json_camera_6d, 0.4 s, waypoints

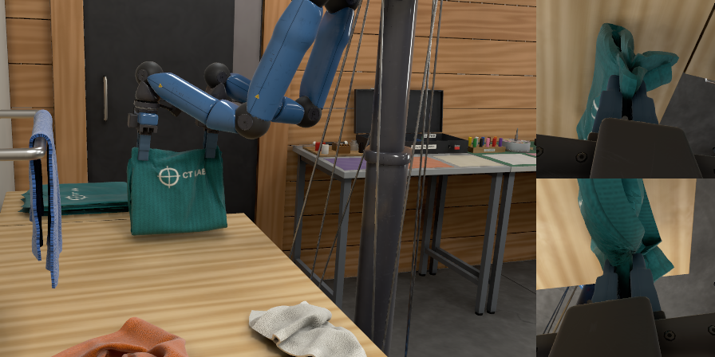R -172 -75 1784, -13 97 20, -38 -24 90, 15. L -352 -65 1713, -13 97 20, -38 -24 89, 12. Base. Camera 1384, 4 -97 -23
{"right": {"position": [-0.172, -0.075, 1.784], "rotation": [-0.918, -0.036, -0.395, -0.376, -0.236, 0.896], "gripper": 0.015}, "left": {"position": [-0.352, -0.065, 1.713], "rotation": [-0.916, -0.040, -0.400, -0.380, -0.238, 0.894], "gripper": 0.012}, "base": [0.000, 0.000, 0.000]}

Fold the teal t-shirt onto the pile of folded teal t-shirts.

{"right": {"position": [-0.172, -0.075, 1.784], "rotation": [-0.918, -0.036, -0.394, -0.376, -0.236, 0.896], "gripper": 0.008}, "left": {"position": [-0.352, -0.066, 1.713], "rotation": [-0.916, -0.041, -0.400, -0.380, -0.238, 0.894], "gripper": 0.007}, "base": [0.000, 0.000, 0.000]}
